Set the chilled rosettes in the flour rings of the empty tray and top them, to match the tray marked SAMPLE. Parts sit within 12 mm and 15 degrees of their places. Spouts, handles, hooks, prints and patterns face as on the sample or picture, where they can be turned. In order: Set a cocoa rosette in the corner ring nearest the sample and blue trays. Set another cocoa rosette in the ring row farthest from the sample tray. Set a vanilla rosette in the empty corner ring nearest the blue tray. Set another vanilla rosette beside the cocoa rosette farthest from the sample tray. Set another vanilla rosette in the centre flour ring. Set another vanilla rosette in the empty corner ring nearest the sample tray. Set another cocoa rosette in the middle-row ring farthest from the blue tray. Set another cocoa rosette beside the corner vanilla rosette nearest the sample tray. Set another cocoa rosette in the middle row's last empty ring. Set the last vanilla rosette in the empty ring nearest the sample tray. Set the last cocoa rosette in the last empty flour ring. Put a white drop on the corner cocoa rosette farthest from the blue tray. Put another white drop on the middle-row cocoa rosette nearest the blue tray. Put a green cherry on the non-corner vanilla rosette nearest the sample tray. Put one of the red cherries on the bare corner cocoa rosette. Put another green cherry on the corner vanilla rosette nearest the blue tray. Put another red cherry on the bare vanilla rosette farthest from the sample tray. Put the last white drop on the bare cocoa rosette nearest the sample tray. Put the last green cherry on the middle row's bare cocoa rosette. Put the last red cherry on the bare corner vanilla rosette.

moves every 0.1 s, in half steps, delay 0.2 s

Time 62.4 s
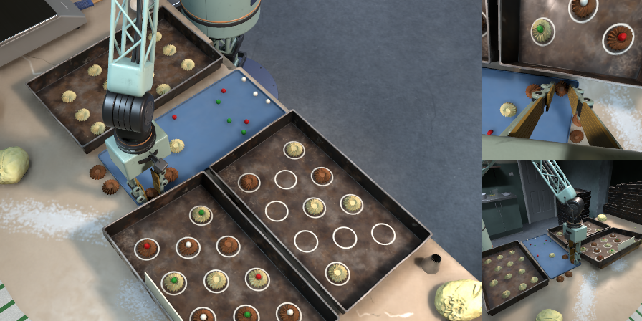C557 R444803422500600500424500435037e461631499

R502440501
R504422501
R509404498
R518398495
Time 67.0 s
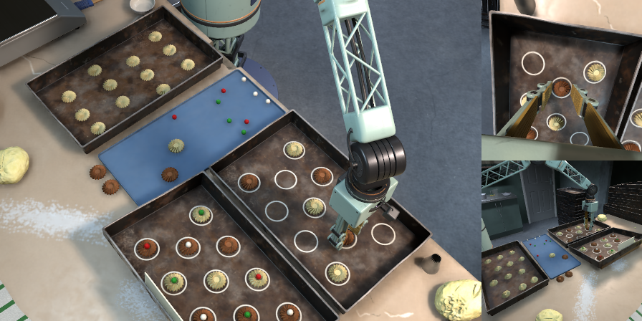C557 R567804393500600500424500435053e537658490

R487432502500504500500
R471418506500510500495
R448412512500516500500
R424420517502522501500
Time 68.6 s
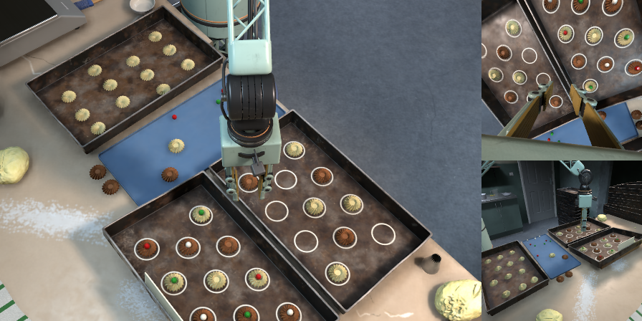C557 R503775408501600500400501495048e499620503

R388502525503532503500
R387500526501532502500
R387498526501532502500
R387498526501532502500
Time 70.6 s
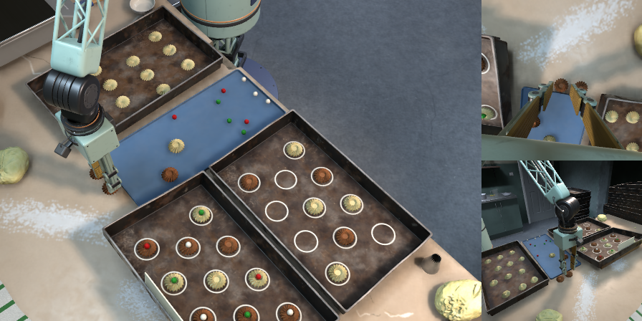C557 R416797428501600500433500574048e443628506

hold
hold
R501500498
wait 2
R502516499
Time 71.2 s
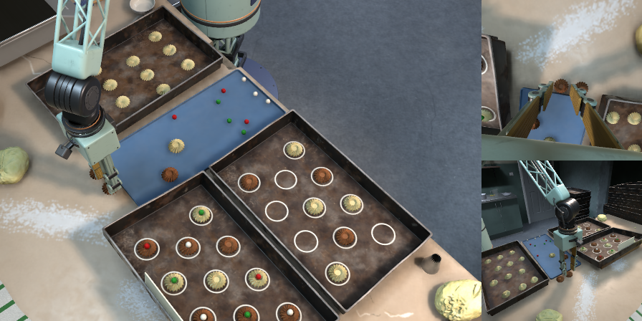C557 R416798428500600500433500574048e444628506

R502532499
R501536498
R500524500
hold
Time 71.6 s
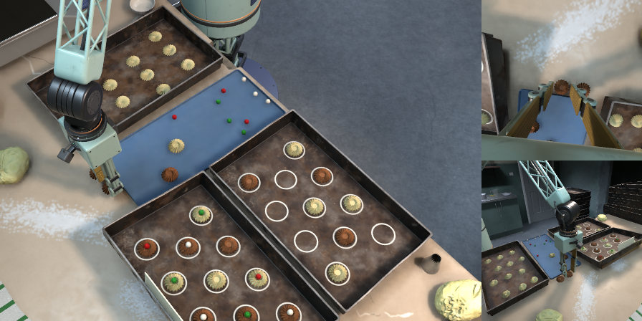C557 R416802428500600500433500574048e443630504

hold
R500500500
R500500500500500500487
hold
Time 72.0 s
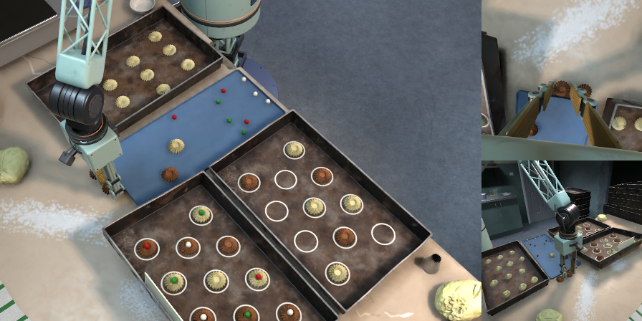C557 R416804428500600500433500574048e443632503

hold
hold
hold
hold
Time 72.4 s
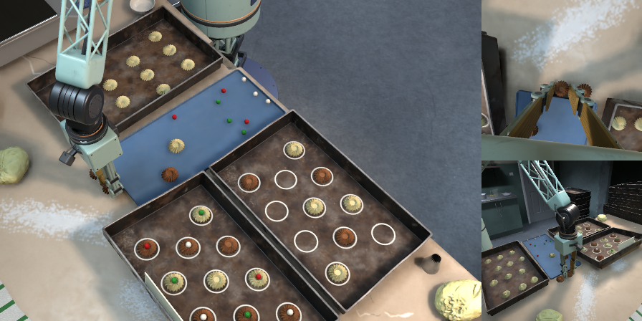C557 R416804428500600500433500574038e443632503

hold
R500486500
R502468499
R509442498
R518428495
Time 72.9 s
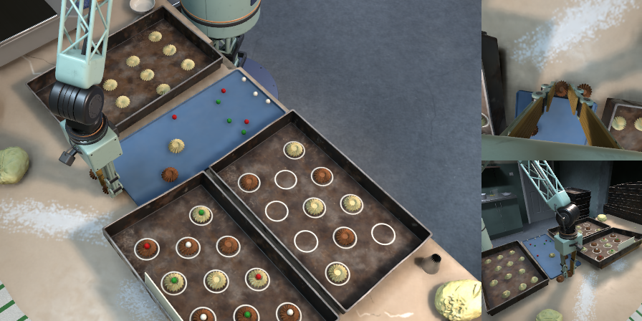C557 R416803428500600500433500574036e443631504

R535416490
R555414485
R574426476
R590442473
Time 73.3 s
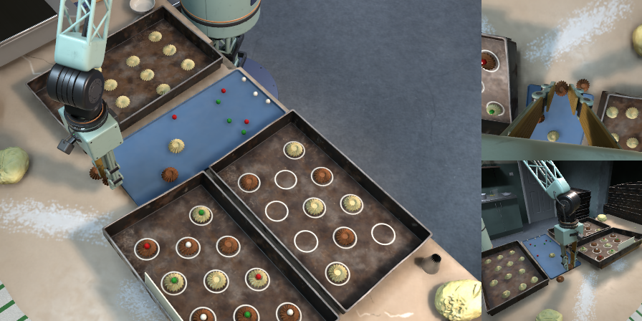C557 R420790427500600499433501574036e447623508

R599462469
R604476469
R606486467
R607496470
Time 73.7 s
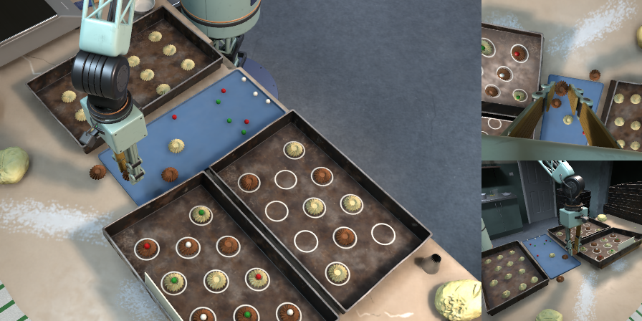C557 R437777422500600500433500574036e459616510

R607500470
R606500467
R606500467
R607500470
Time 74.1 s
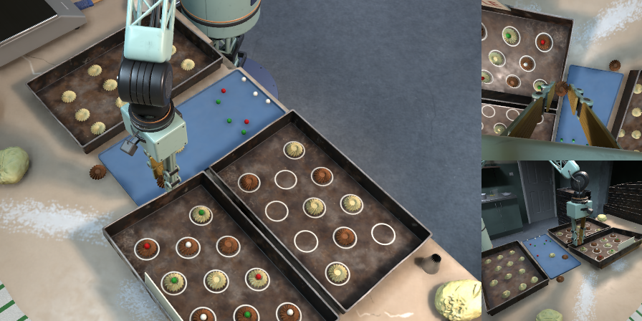C557 R462775414499600500433499574036e476617506

R608500468
R608502468
R608502468
R607500470
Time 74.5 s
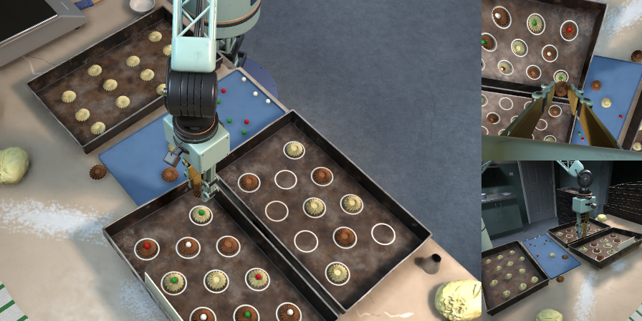C557 R484775408499600501433499574036e489621502

R606500467
R606504467
R606508467
R605516469
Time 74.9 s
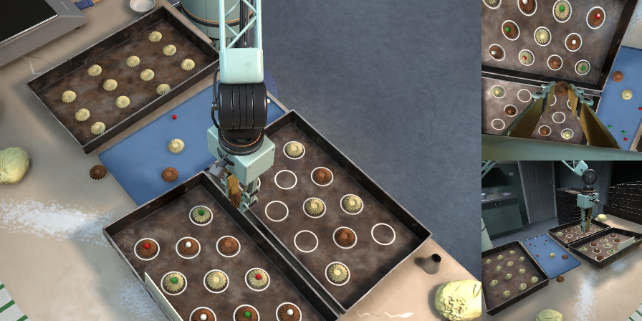C557 R504775402499600501433499574036e498625500

R603530471
R596544473
R585560476
R569570479
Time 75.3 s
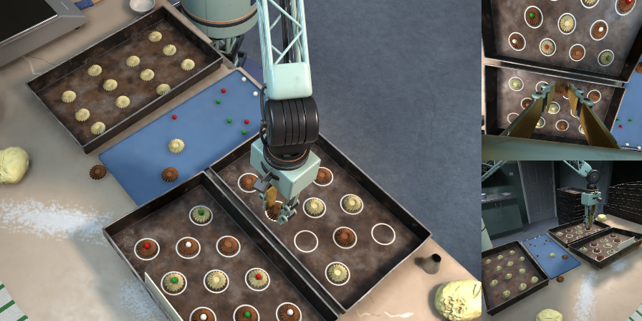C557 R525778396499600501433499574036e511634496

R548576485
R530572490
R514560496
R506546495
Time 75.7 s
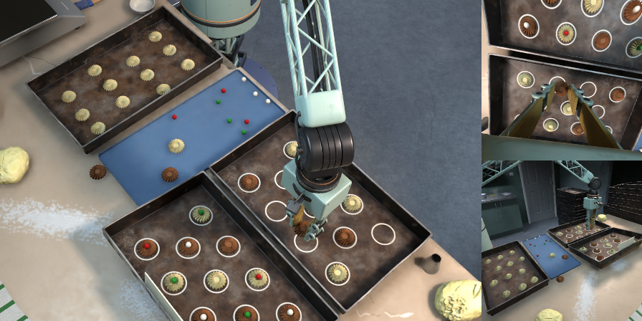C557 R540791391499600501433498574036e520647490

R502532499
R500522500
R500514500
R500508500
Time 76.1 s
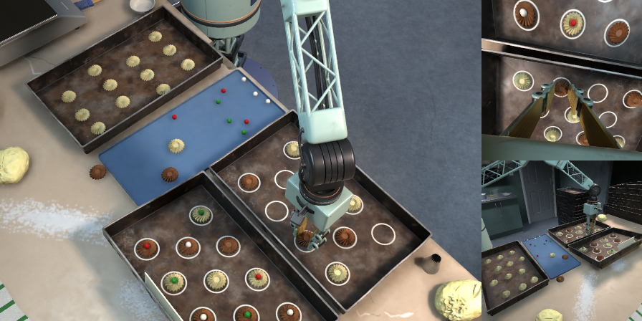C557 R543802391500600501433500574036e522654487

R500504500
hold
hold
R500500500500500500516
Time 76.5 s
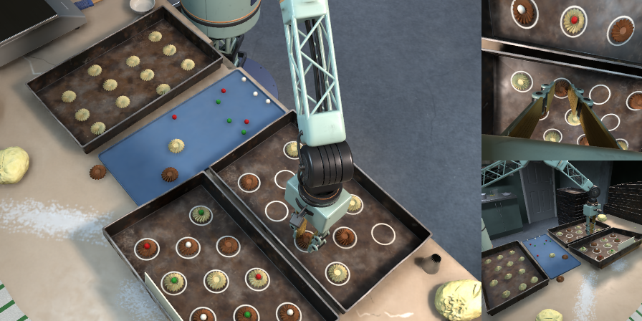C557 R543804391500600500433500574036e522655487

hold
hold
hold
hold
hold
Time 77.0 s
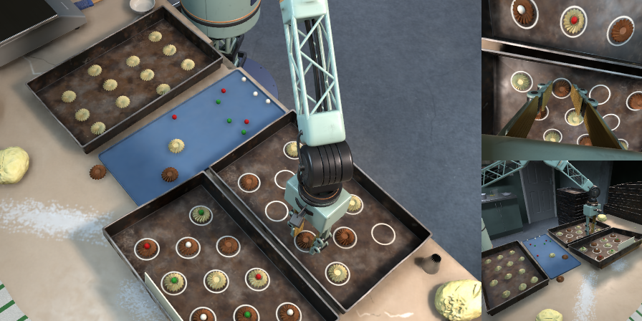C557 R543804391500600500433500574052e522654487

R498492499
R498478501
R493456504
R484436506
R465422512
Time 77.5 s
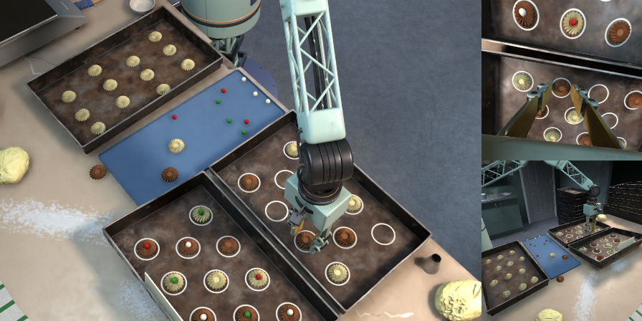C557 R542801391500600500433500574052e522653488

R442422520
R420432528
R407450532
R399466536
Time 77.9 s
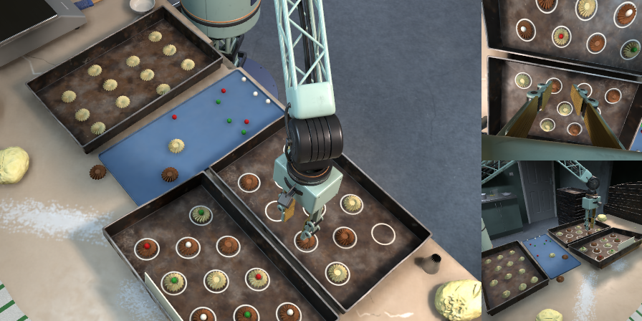C557 R531784395500600499433501574052e514637494

R395480537
R394490539
R392496538
R392500538
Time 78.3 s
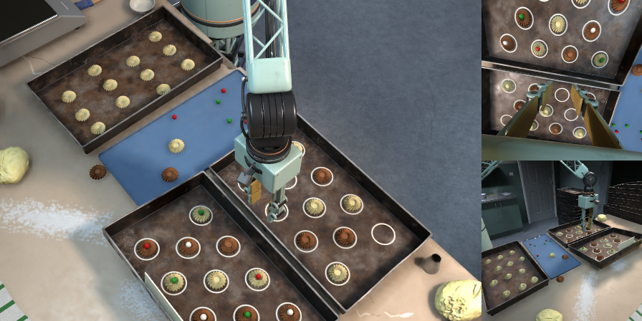C557 R513779401501600499433502574052e505628498

R392500538
R392500538
R392500538
R392498538
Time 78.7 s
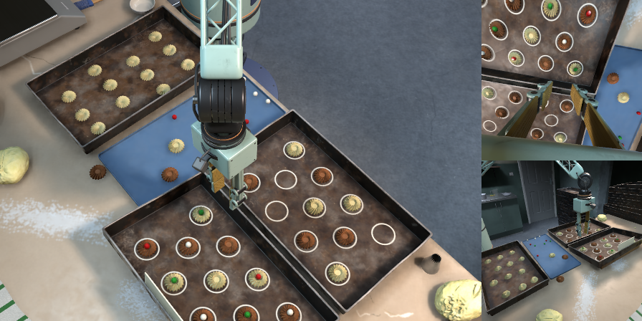C557 R491779409501600499433501574052e492622502

R394500539
R392500538
R392500538
R392500538
